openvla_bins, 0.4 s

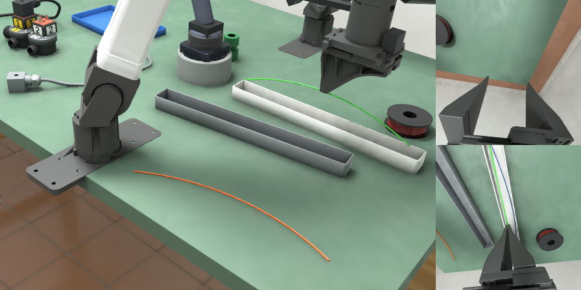R 165 -91 820, -7 83 56, 61 -41 68, 2. L 477 -208 919, 2 84 54, 63 -43 65, 75. Camera 1264, 5 -83 -55

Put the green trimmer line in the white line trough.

126 136 132 128 128 129 8 128 128 128 128 128 128 255
